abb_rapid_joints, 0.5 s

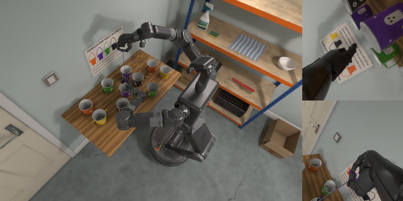R joints 128 0 -82 57 91 -67 30, 533 139 1362, 25 18 -95, 78 55 31, 0, tips 18 36 106, 19 54 108, 6 45 62, -10 43 56, -22 42 51. L joints 88 43 -115 117 -19 -70 27, 565 173 993, 86 50 -12, -50 87 0, 0, tips 64 -96 79, 23 -80 105, 5 -84 111, -14 -78 106, -31 -68 91. Torso joints 304. Base. Camera -79 730 2143, 26 -45 -85, -80 -60 7
T_ROB_R: MoveAbsJ [128.0,0.5,-81.6,57.2,91.1,-66.7,30.2], vmax, fine, tool0;
T_ROB_R: g_MoveTo 0.0;
T_ROB_R: Set_thumb [17.9,36.0,106.5];
T_ROB_R: Set_index [18.9,54.0,108.4];
T_ROB_R: Set_middle [6.5,45.1,62.4];
T_ROB_R: Set_ring [-9.9,43.1,56.0];
T_ROB_R: Set_little [-22.1,41.7,51.0];
T_ROB_L: MoveAbsJ [87.8,42.9,-115.2,117.1,-18.7,-70.5,26.8], vmax, fine, tool0;
T_ROB_L: g_MoveTo 0.0;
T_ROB_L: Set_thumb [63.7,-95.8,79.4];
T_ROB_L: Set_index [23.0,-80.2,104.7];
T_ROB_L: Set_middle [5.1,-84.0,111.3];
T_ROB_L: Set_ring [-13.6,-78.2,106.1];
T_ROB_L: Set_little [-31.3,-68.1,91.2];
Set_torso [304.1];
Set_base [0.0,0.0,0.0];

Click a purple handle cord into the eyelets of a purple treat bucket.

T_ROB_R: g_MoveTo 0.2;
T_ROB_R: Set_thumb [18.0,49.0,98.8];
T_ROB_R: Set_index [22.1,39.1,97.5];
T_ROB_R: Set_middle [6.5,45.1,62.3];
T_ROB_R: Set_ring [-10.0,43.3,55.8];
T_ROB_R: Set_little [-21.7,41.8,51.0];
T_ROB_L: g_MoveTo 0.3;
T_ROB_L: Set_thumb [63.9,-93.3,80.9];
T_ROB_L: Set_index [22.9,-80.3,104.9];
T_ROB_L: Set_middle [5.1,-84.2,111.3];
T_ROB_L: Set_ring [-13.1,-76.7,107.1];
T_ROB_L: Set_little [-31.8,-66.7,92.2];
Set_base [0.1,-0.1,0.0];
